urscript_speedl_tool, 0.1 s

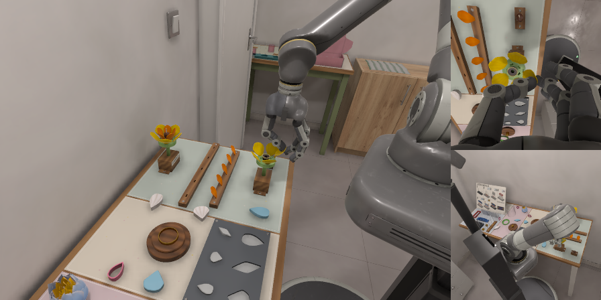R 182 437 664, 0 100 0, 96 0 -28, 0, tips 0 9 164, 30 46 178, 0 25 177, -30 46 178. Camera 602, 3 57 82, 100 -5 0

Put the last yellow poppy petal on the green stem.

speedl(in_tool([0.003, -0.006, 0.037, 0.00, 0.00, 0.00]), a=5)
rq_move(255)
set_thumb([0.000, 0.000, 0.000])
set_index([0.000, 0.000, 0.000])
set_middle([0.000, 0.000, 0.000])
set_ring([0.000, 0.000, 0.000])
